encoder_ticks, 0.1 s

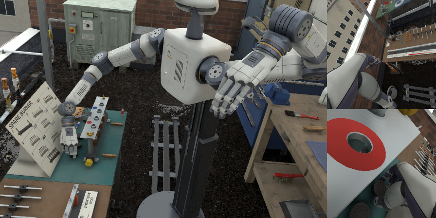R joints 52 39 -83 69 106 -41 -68, 547 -183 865, 0 0 -100, 24 97 0, 25, tips 15 19 124, 15 75 126, 6 43 74, -10 40 66, -21 39 59. L joints 39 125 -13 94 125 -79 -5, 348 534 1495, 0 0 -100, -100 0 0, 96, tips 15 12 123, 21 -106 124, 4 -106 125, -13 -107 122, -28 -104 102. Torso joints 879. Base. Camera 851 939 1832, -51 -69 -52, -84 54 10
2638,2496,1102,2829,3258,1576,1272,25,15,19,124,15,75,126,6,43,74,-10,40,66,-21,39,59,2496,3469,1895,3112,3469,1145,1993,96,15,12,123,21,-106,124,4,-106,125,-13,-107,122,-28,-104,102,879,0,0,2048

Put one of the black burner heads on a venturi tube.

2638,2496,1102,2829,3257,1576,1273,8,16,31,122,17,60,123,6,43,72,-10,40,63,-21,39,57,2497,3470,1895,3112,3469,1145,1993,96,15,12,123,21,-106,124,4,-106,125,-13,-107,122,-28,-104,102,879,0,0,2048
